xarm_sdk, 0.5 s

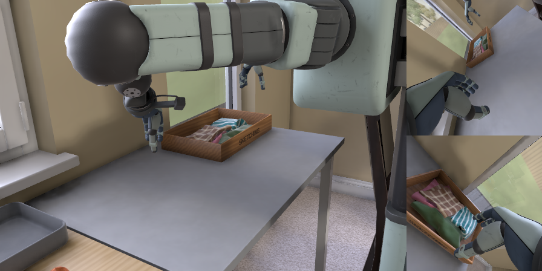R 463 -389 944, -4 -1 -100, 99 -9 -4, 73, tips 13 0 106, 18 83 106, 3 87 105, -11 84 102. L 408 184 933, 5 -8 -100, -54 84 -9, 40, tips 12 -13 104, 18 -66 105, 3 -65 106, -10 -66 102. Base. Camera -142 781 1223, 54 -77 -33, -83 -56 -4
right.set_servo_cartesian([462.8, -389.0, 944.0, -177.9, 0.5, 84.6])
right.set_gripper_position(765)
right.move_thumb(12.6, 0.0, 105.7)
right.move_index(17.6, 83.4, 106.1)
right.move_middle(3.2, 86.9, 105.5)
right.move_ring(-10.7, 83.9, 102.2)
left.set_servo_cartesian([408.2, 183.7, 932.6, -174.7, -0.2, -147.5])
left.set_gripper_position(421)
left.move_thumb(12.1, -13.1, 104.5)
left.move_index(17.6, -65.7, 105.1)
left.move_middle(3.4, -65.4, 105.6)
left.move_ring(-10.4, -66.2, 102.2)
base.move(0.0, 0.0, 0.0)

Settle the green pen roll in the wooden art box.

right.set_servo_cartesian([497.6, -406.8, 916.8, -179.5, 0.4, 86.6])
right.set_gripper_position(603)
right.move_thumb(12.7, 4.7, 105.0)
right.move_index(17.7, 72.4, 105.8)
right.move_middle(3.3, 72.0, 105.4)
right.move_ring(-10.7, 76.0, 102.0)
left.set_servo_cartesian([408.1, 183.6, 932.6, -174.7, -0.2, -147.5])
left.move_thumb(12.2, -12.9, 104.5)
left.move_index(17.5, -65.8, 105.1)
left.move_middle(3.4, -65.5, 105.5)
left.move_ring(-10.4, -66.6, 102.2)
base.move(0.1, -0.2, 0.0)
